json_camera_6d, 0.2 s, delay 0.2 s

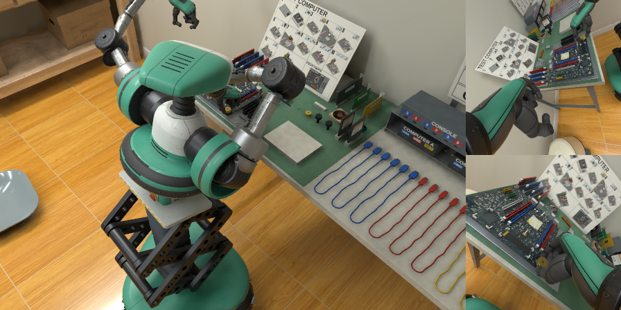R -22 -176 1615, 1 66 75, 68 -55 49, 8, tips 15 31 124, 16 63 125, 7 45 63, -10 43 56, -21 41 51. L -192 -520 1750, 0 67 74, -94 -24 23, 22, tips 17 -21 106, 17 -72 108, 6 -44 74, -10 -41 66, -21 -39 59. Base. Camera 1964, -1 -67 -74
{"right": {"position": [-0.022, -0.176, 1.615], "rotation": [-0.736, -0.502, 0.454, 0.677, -0.554, 0.485], "gripper": 0.008, "thumb": [0.015, 0.031, 0.124], "index": [0.016, 0.063, 0.125], "middle": [0.007, 0.045, 0.063], "ring": [-0.010, 0.043, 0.056], "little": [-0.021, 0.041, 0.051]}, "left": {"position": [-0.192, -0.520, 1.750], "rotation": [-0.335, 0.697, -0.634, -0.942, -0.244, 0.229], "gripper": 0.022, "thumb": [0.017, -0.021, 0.106], "index": [0.017, -0.072, 0.108], "middle": [0.006, -0.044, 0.074], "ring": [-0.010, -0.041, 0.066], "little": [-0.021, -0.039, 0.059]}, "base": [0.000, 0.000, 0.000]}

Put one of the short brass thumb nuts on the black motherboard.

{"right": {"position": [-0.023, -0.175, 1.616], "rotation": [-0.361, -0.693, 0.624, 0.932, -0.271, 0.239], "gripper": 0.000, "thumb": [0.017, 0.046, 0.119], "index": [0.018, 0.046, 0.120], "middle": [0.007, 0.045, 0.063], "ring": [-0.010, 0.043, 0.056], "little": [-0.021, 0.041, 0.051]}, "left": {"position": [-0.192, -0.520, 1.749], "rotation": [-0.335, 0.697, -0.634, -0.942, -0.244, 0.230], "gripper": 0.022, "thumb": [0.017, -0.021, 0.107], "index": [0.017, -0.072, 0.108], "middle": [0.006, -0.043, 0.074], "ring": [-0.010, -0.041, 0.066], "little": [-0.022, -0.039, 0.060]}, "base": [0.000, 0.000, 0.000]}
